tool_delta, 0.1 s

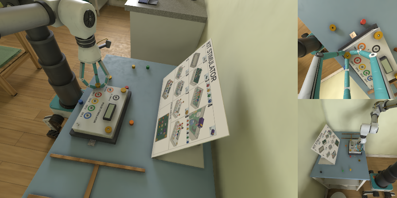R -186 495 458, 0 100 0, 26 0 -97, 19, tips 0 -16 199, 13 8 199, -15 7 199. Base. Camera 557, 6 78 62, 100 -8 0

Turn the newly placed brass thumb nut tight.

R499501499500501530487t500499500i501500500m499500500 B500500500
